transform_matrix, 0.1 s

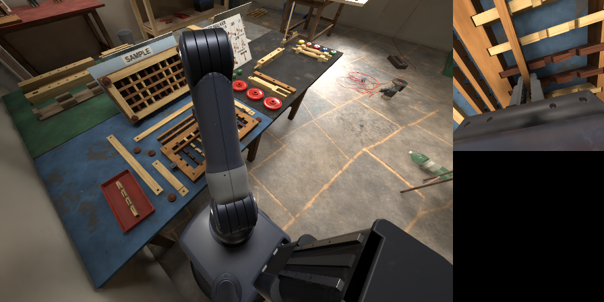R 454 -234 43, 0 0 -100, -100 -2 0, 11. Base. Head -46 56. Camera -10 101 664, 39 -41 -83, -72 -69 0
matrix: 0.023 -1.000 -0.001 0.454 -1.000 -0.023 0.003 -0.234 -0.003 0.001 -1.000 0.043; gripper: 0.011
base: 0.000 0.000 0.000
head: -0.809 0.971

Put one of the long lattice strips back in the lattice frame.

matrix: 0.024 -1.000 0.000 0.455 -1.000 -0.024 0.004 -0.234 -0.004 0.000 -1.000 0.038; gripper: 0.000
